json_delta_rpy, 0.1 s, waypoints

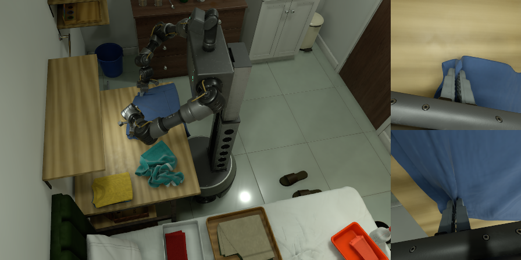R 423 -293 767, 24 2 -97, -10 99 0, 4. L 497 39 766, 25 -3 -97, -10 -99 0, 6. Base. Camera 330 1163 2429, -12 -55 -82, -99 14 5

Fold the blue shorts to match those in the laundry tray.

{"right": {"position": {"x": 2.7, "y": 0.4, "z": -0.2}, "rotation": {"roll": 0.2, "pitch": 0.2, "yaw": 0.6}, "grip": 0.01}, "left": {"position": {"x": 2.6, "y": -0.7, "z": -0.6}, "rotation": {"roll": 0.0, "pitch": 0.3, "yaw": 0.1}, "grip": 0.07}}
